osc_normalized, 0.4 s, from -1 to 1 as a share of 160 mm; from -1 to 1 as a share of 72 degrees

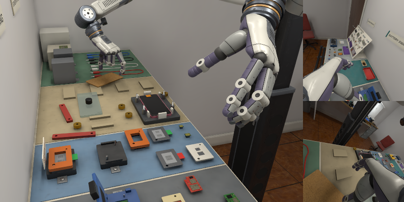R 442 -287 81, 4 2 -100, -70 71 -2, 84, tips 15 -3 124, 24 97 126, 7 96 125, -10 40 66, -21 40 59. L 447 428 306, 70 -12 -70, -3 -99 13, 96, tips 15 12 123, 21 -106 124, 4 -106 125, -13 -107 122, -28 -104 102. Base. Camera 674 750 480, -33 -83 -46, -93 36 3

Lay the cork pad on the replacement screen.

[0.129, -0.285, -0.104, 0.004, -0.007, -0.121, -0.76, 0.000, 0.000, 0.000, 0.000, 0.000, 0.000, 0.000, 0.000, 0.000, 0.000, 0.000, 0.000, 0.000, 0.000, 0.000, 0.000, 0.000, 0.000, 0.000, 0.000, 0.000, -1.00, 0.000, 0.000, 0.000, 0.000, 0.000, 0.000, 0.000, 0.000, 0.000, 0.000, 0.000, 0.000, 0.000, 0.000, 0.000, 0.000, 0.000, 0.000]
